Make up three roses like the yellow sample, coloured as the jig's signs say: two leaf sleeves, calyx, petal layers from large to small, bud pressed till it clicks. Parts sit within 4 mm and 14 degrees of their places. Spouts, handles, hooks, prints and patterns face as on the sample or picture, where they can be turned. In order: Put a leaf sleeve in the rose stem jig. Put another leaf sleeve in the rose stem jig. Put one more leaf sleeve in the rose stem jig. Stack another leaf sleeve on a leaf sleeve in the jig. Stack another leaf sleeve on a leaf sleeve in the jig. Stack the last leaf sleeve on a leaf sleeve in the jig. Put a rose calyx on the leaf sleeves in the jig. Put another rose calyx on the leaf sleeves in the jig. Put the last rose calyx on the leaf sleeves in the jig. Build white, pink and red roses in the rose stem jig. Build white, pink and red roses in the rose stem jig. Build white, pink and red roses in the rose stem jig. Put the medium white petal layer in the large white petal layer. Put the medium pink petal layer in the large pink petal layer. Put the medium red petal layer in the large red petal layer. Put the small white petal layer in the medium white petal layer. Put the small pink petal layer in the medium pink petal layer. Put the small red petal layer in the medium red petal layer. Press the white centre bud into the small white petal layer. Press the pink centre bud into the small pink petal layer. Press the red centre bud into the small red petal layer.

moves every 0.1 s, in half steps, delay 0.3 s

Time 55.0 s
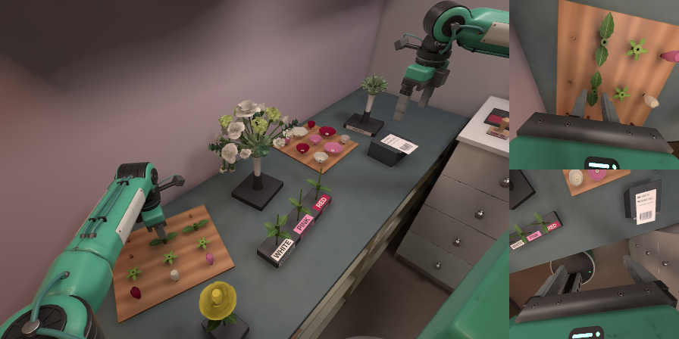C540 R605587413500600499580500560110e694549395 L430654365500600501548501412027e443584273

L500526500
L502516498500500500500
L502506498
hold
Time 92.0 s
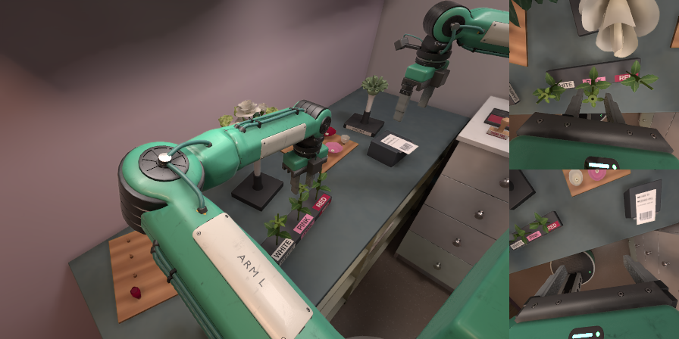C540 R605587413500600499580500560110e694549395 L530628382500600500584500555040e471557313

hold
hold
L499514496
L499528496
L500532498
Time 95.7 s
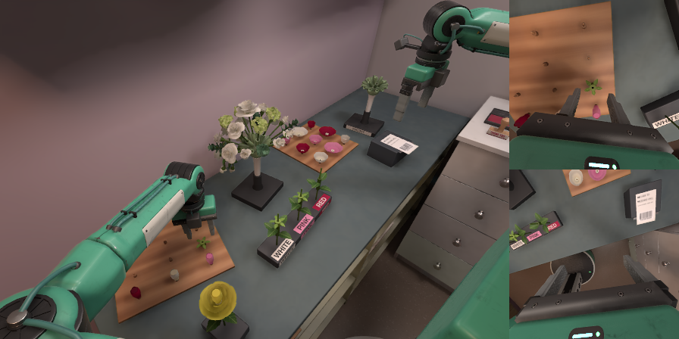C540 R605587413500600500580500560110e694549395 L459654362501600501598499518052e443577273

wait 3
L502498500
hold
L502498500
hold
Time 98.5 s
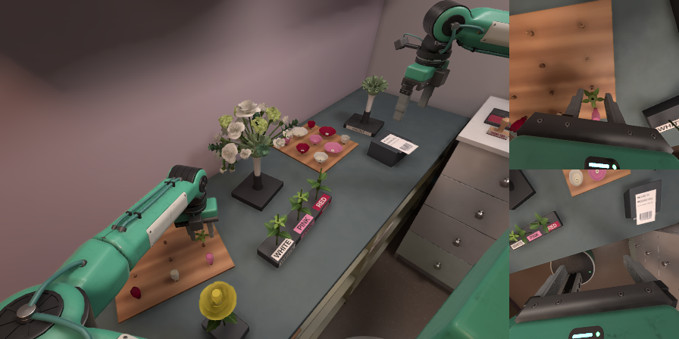C540 R605587413500600500580500560110e694549395 L461651362500600500598500519041e443575273

L578424492498490500500e513454516
L586434494500490500500e516460524
L593444497500490498500e519466531
L598452503500488498500
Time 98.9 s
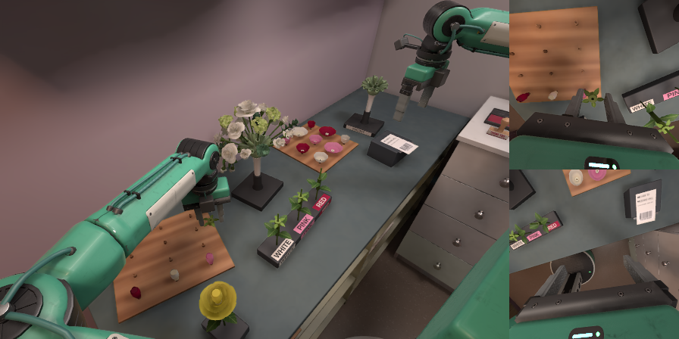C540 R605587413500600499580500560110e694549395 L473632361499600500596501526041e445565274

L602460506500488498500
L603468512500490500500
L602474520500490500500e541472566
L602478528500490500500e548474571
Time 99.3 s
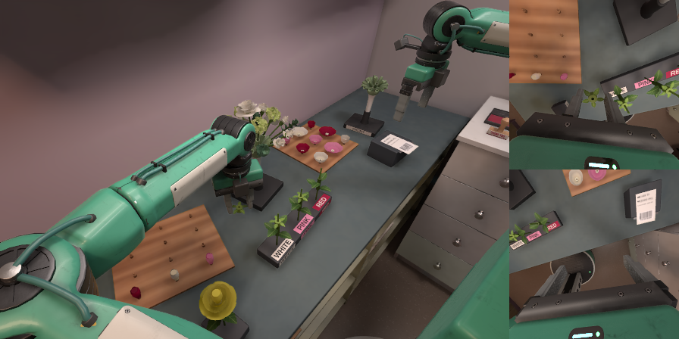C540 R605587413500600499580500560110e694549395 L494622362500600500594500535040e450558281

L601484535500490498500e552482575
L598490543500490498500e557488578
L593494552502488500500e563492579
L587498561502488500500e569500580
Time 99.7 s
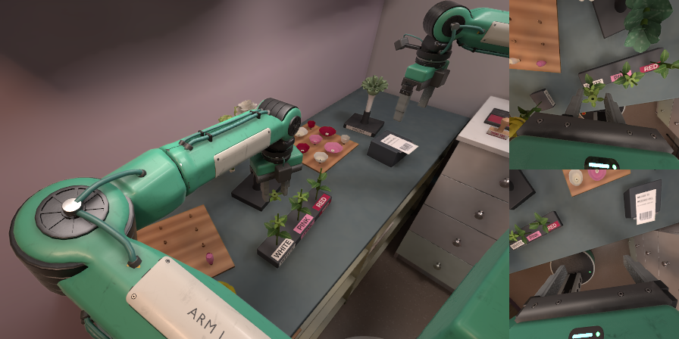C540 R605587413500600499580500560110e694549395 L516617369499600499591501541040e459553296

L580504568502490498500e573506578
L573508576500490498500
L563514581500490500500
L551518581502492500500
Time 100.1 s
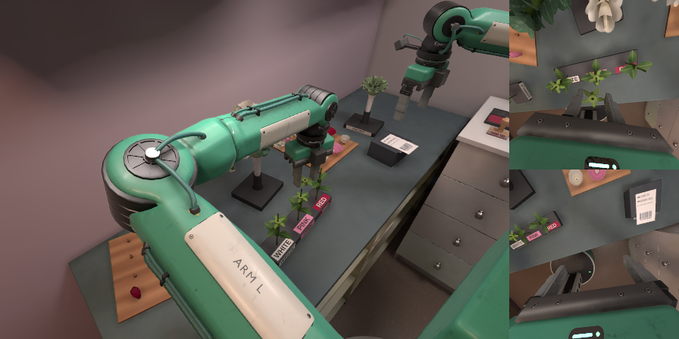C540 R605587413500600499580500560110e694549395 L535617382500600499587501549041e474551313

L538522573502494500500
L520522549502496500500
L507518529e527514520
L500510512
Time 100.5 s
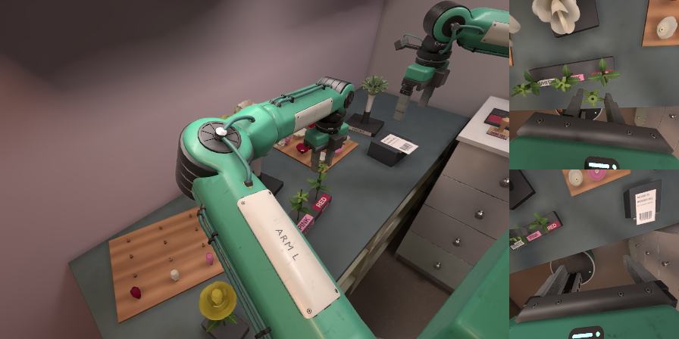C540 R605587413500600499580500560110e694549395 L547621400500600499584501554041e490557327

hold
hold
hold
hold
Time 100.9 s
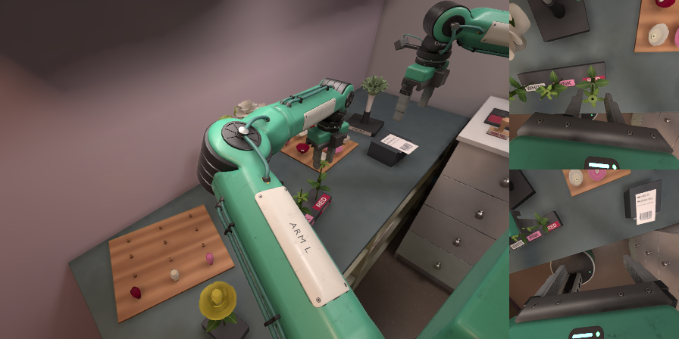C540 R605587413500600500580500560110e694549395 L548624404500600500584500555041e493558330

hold
L497500496
hold
L499498496
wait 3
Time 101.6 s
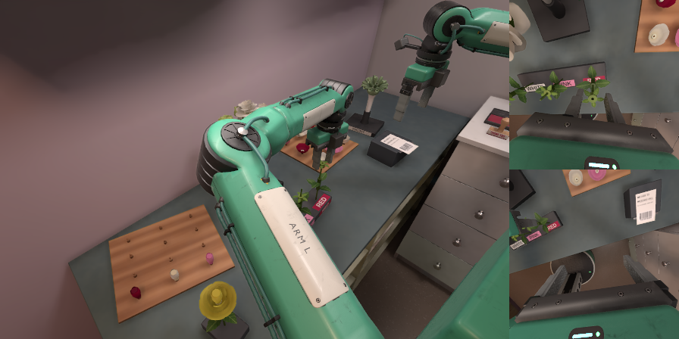C540 R605587413500600499580500560110e694549395 L548624404500600500584500555041e493558330

L499502496
L499506496502500500500
L500508498
L498508498
L500508498
L499508496
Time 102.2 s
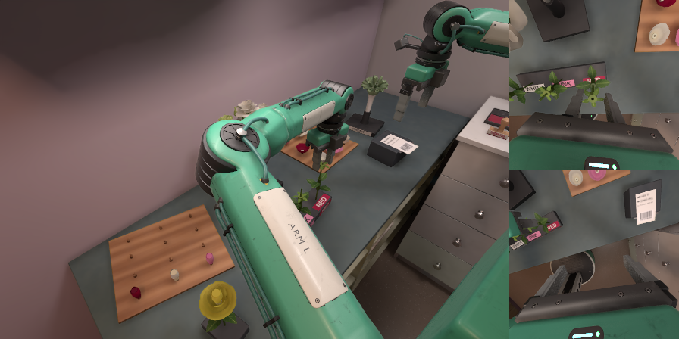C540 R605587413500600499580500560110e694549395 L548625404500600500584500555041e492559330

L499508496
L499508496
hold
hold
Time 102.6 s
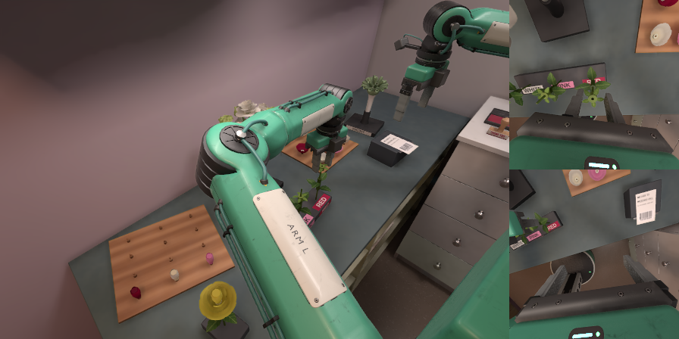C540 R605587413500600499580500560110e694549395 L547627404500600501584500555041e492560330

hold
L499514496
L499528496
L499534496
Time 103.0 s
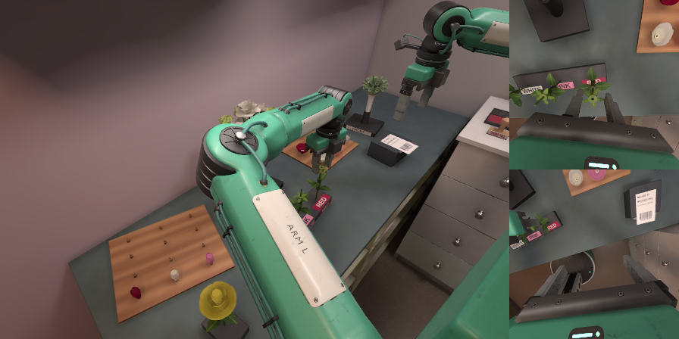C540 R605587413500600499580500560110e694549395 L547628404500600500584500555040e492561330

L499528496
L499518496
L499508496500500500513
hold
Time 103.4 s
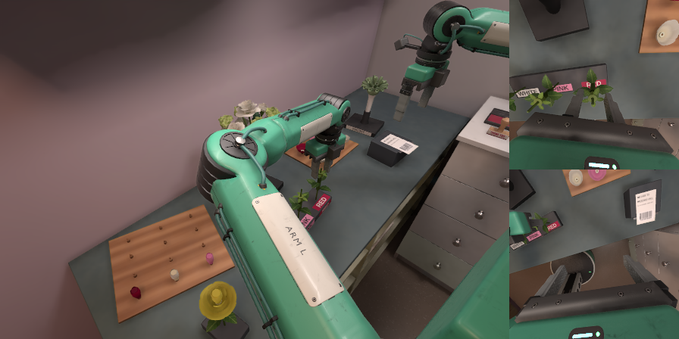C540 R605587413500600499580500560110e694549395 L548635404500600500584500555040e492564331

hold
hold
L500492498
L500472498e508482501
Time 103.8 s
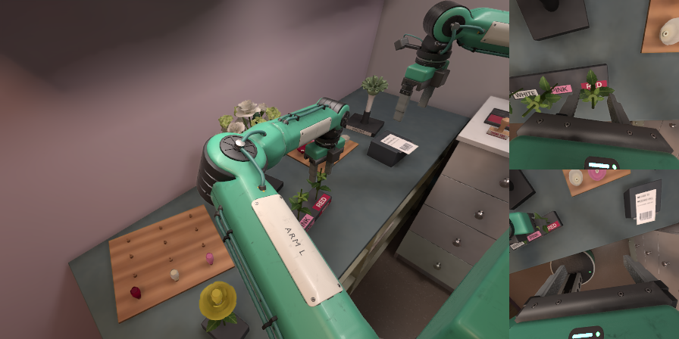C540 R605587413500600499580500560110e694549395 L547636404500600500584500555053e491565331

L499450496
L496432485
L489424467
L474434441
L461450419e441460447
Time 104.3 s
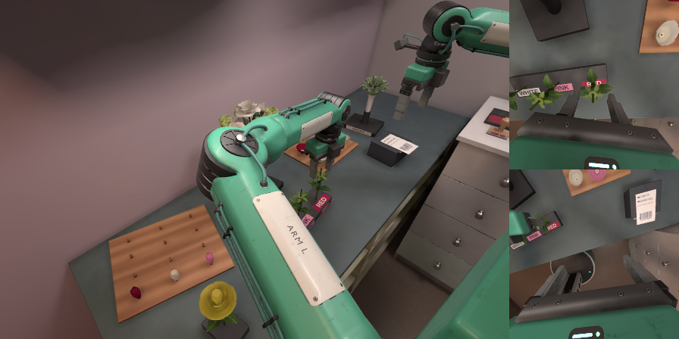C540 R605587413500600499580500560110e694549395 L547629403500600500584500555053e491560329

L447462411e433464436
L440468412e430476432
L432472418e432482428
L423474425
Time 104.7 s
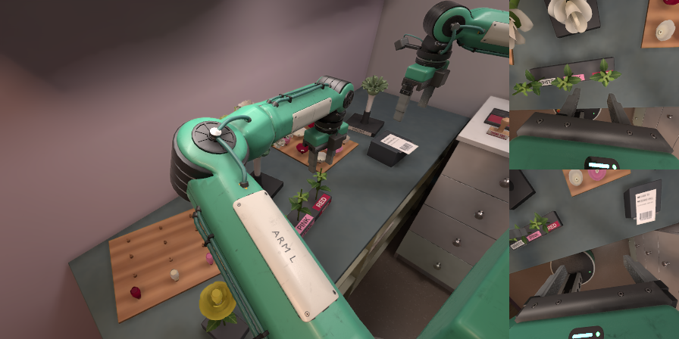C540 R605587413500600499580500560110e694549395 L541616390500600501584500555053e479551318

L416478432
L411480439
L406480446e447502421
L403482453e453502422
